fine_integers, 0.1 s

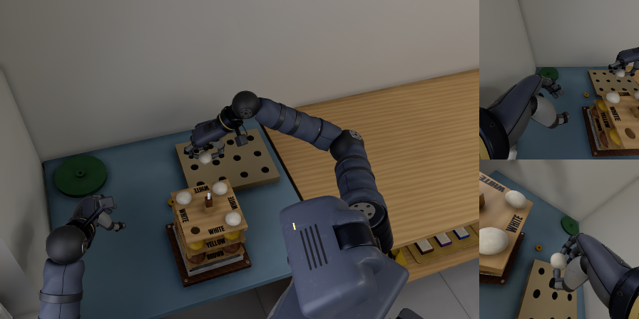R 556 -248 187, 0 0 -100, 72 70 0, 20, tips 17 23 107, 17 70 107, 6 45 63, -10 43 56, -22 41 51. L 547 78 270, -15 -57 -81, -97 26 0, 40, tips 15 -19 124, 24 -74 126, 6 -74 125, -10 -40 66, -21 -39 60. Base. Camera -2 390 1199, 36 -53 -77, -78 -63 7
55553,-24799,18651,12228,28918,10,1960,1691,2258,10656,1695,6967,10736,641,4467,6283,-1010,4313,5594,-2179,4139,5124,54653,7840,27037,15794,-20575,5162,3994,1537,-1907,12402,2367,-7420,12550,627,-7382,12484,-974,-4041,6632,-2129,-3903,5968,0,0,0

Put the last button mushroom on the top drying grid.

52800,-20854,21283,11160,29345,-4,487,1740,2831,10509,1798,6346,10575,641,4470,6274,-1023,4343,5569,-2110,4055,5206,54651,7853,27042,15798,-20575,5168,4000,1546,-1899,12403,2372,-7439,12553,622,-7382,12478,-974,-4041,6644,-2093,-3915,5906,1,-4,0
